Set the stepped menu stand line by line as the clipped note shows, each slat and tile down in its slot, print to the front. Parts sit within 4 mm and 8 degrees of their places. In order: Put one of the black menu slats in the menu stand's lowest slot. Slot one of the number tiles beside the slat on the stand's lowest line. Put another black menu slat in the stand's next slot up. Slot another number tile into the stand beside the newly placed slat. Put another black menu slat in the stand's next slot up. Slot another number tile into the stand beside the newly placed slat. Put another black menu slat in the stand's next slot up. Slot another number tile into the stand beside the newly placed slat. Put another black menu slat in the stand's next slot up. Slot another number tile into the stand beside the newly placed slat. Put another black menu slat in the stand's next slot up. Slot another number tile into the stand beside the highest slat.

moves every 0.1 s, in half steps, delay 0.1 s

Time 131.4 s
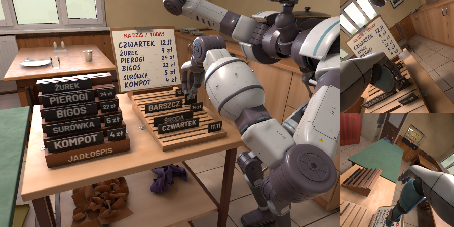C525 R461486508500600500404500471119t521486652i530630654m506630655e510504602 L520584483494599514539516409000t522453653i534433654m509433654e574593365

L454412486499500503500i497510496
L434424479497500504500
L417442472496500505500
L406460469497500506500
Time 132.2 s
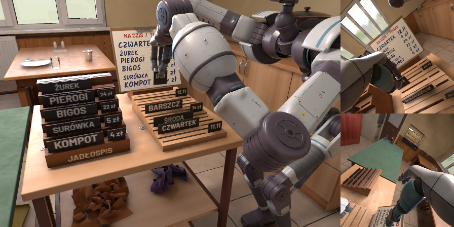C525 R461486508500600500404500471119t521486652i530630654m506630655e510504602 L488562473488599510538514409000t522453653i533432654m509434654e560577370

L397480464496500509500
L397480464494498510500
L401480467494498510500
L406480469495500507500
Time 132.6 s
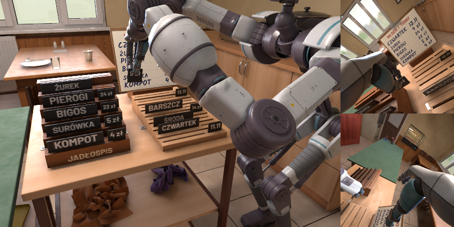C525 R461486508500600500404500471119t521486652i530630654m506630655e510504602 L466557465483598507537513408000t522453653i533432654m509434654e553571375

L416482470497500506500
L427486473e477470521
L439490478e480470518
L450490484
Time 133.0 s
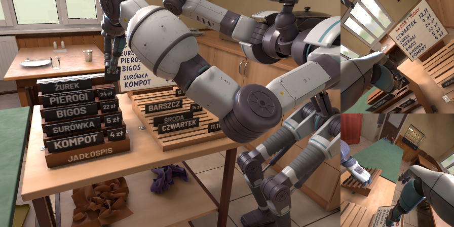C525 R461486508500600500404500471119t521486652i530630654m506630655e510504602 L448554459481598506536513408000t522453653i533432654m509434654e546564381

L469498489
L483504493
L492508498
L497508499
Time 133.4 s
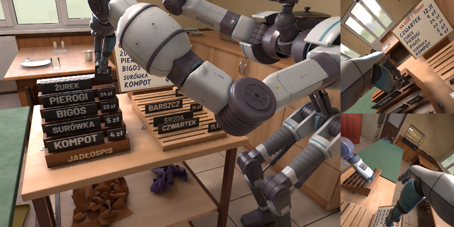C525 R461486508500600500404500471119t521486652i530630654m506630655e510504602 L442554457480598506537513408000t522453653i533432654m509434654e543561384

L500506500
L500504500
hold
hold
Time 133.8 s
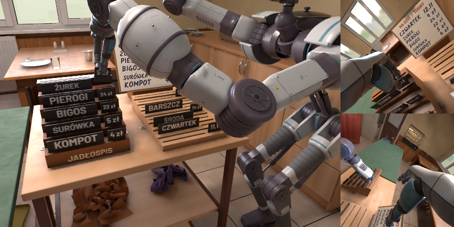C525 R461486508500600500404500471119t521486652i530630654m506630655e510504602 L442555457480598506537513408000t522453653i533432654m509434654e544562384

hold
L503502501
L503508501498504501500
L502510499497506499500
L502512499497506499500
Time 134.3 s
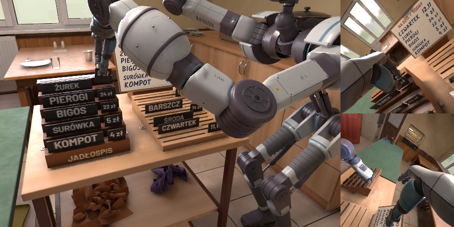C525 R461486508500600500404500471119t521486652i530630654m506630655e510504602 L442556457479598505535512407000t522453653i533432654m509434654e544562384

L501510502
L499510503
L499510503
L499512503
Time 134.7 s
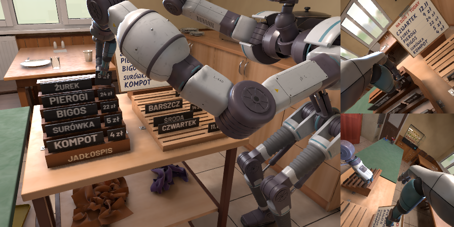C525 R461486508500600500404500471119t521486652i530630654m506630655e510504602 L442558457480598505533511406000t522453653i533432654m509434654e544563384

L501510502
L503508501501500497500
L499508498503500494500
L495508498505500488500
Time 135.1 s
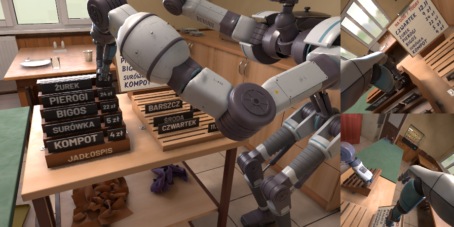C525 R461486508500600500404500471119t521486652i530630654m506630655e510504602 L443560457481598505533511406000t522453653i533432654m509434654e544565384

L492510498506500486500
L492510498504500486500
L494510497505500488500
L494508497504500491500
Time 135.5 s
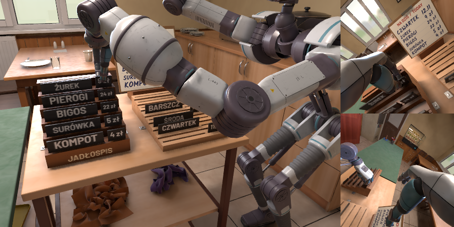C525 R461486508500600500404500471119t521486652i530630654m506630655e510504602 L441562457491599509534512407000t522453653i533432654m509434654e542564387

L496506497503500494500
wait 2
Lt502480493i499509497m499509496
Lt501491497i499504499m499504498
Lt500501500i499500500m500501500
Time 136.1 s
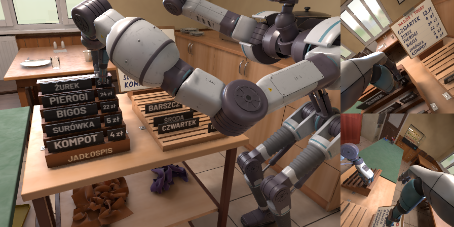C525 R461486508500600500404500471119t521486652i530630654m506630655e510504602 L441563457495599511535512407000t522453653i533432654m509433654e541564389

Li499499500m500499500
hold
Lt500500499i500499500m500499500
Lt500501500i500498500m500498500
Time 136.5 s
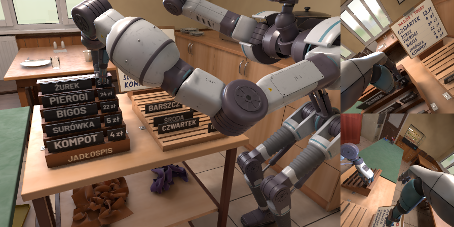C525 R461486508500600500404500471119t521486652i530630654m506630655e510504602 L441563457494599511535512407003t522455653i533431655m509432655e541564389

Lt500505500i500494500m500493500
Lt500506500i501494500m500493499
Lt500503500i501497500m500495500
Li501499500
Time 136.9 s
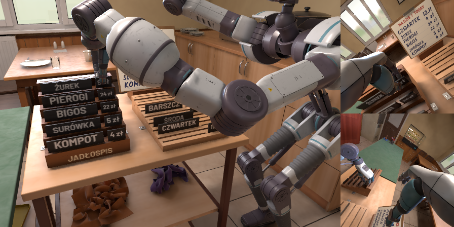C525 R461486508500600500404500471119t521486652i530630654m506630655e510504602 L441563457494599511535512407012t522459653i533426654m509427654e541564389

L500488500m500498501
L500470500m500497500
L520456499m500499500
L549454494
